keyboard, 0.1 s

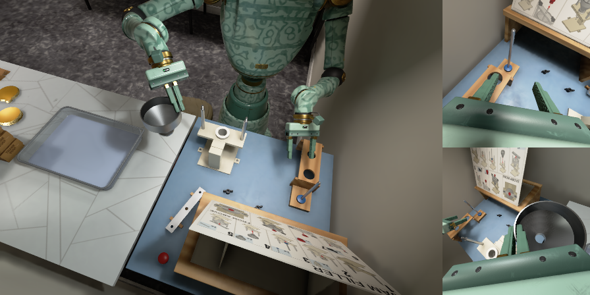R -99 507 444, 36 64 -68, -88 0 -47, 5. L 332 709 408, 3 64 -76, -100 0 -3, 72. Base. Camera 875, 4 85 52, 100 -5 0

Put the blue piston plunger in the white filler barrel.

R> x5 L> d7 r1 s21 q3
